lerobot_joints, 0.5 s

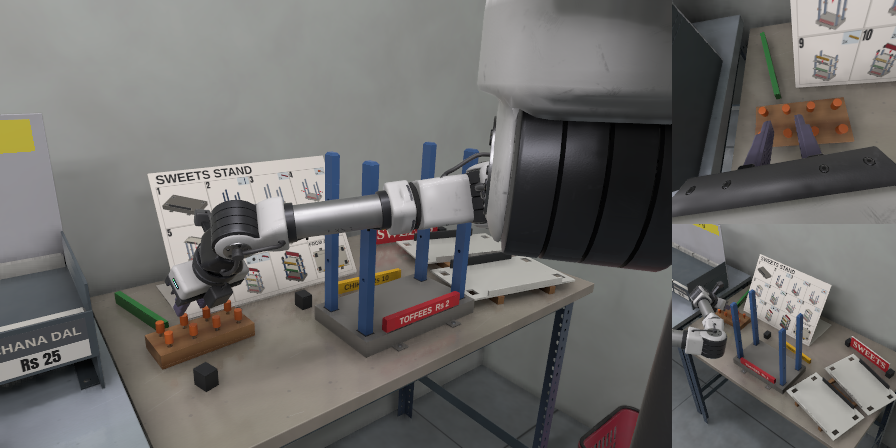R joints 54 76 -103 114 -146 61 64, 812 66 90, 66 11 -75, 17 -98 0, 30. Torso joints 664. Base. Camera 106 278 457, 77 -56 -31, -58 -81 1
{"j1.pos": 54.0, "j2.pos": 75.7, "j3.pos": -103.5, "j4.pos": 113.8, "j5.pos": -145.8, "j6.pos": 61.2, "j7.pos": 64.2, "grip.pos": 28, "t1.pos": 663.7, "forward.pos": 0.0, "left.pos": 0.0, "turn_left.pos": 0.0}

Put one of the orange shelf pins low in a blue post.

{"j1.pos": 54.1, "j2.pos": 73.5, "j3.pos": -105.2, "j4.pos": 112.6, "j5.pos": -148.9, "j6.pos": 60.1, "j7.pos": 65.2, "grip.pos": 28, "t1.pos": 663.8, "forward.pos": 0.1, "left.pos": -0.1, "turn_left.pos": 0.0}
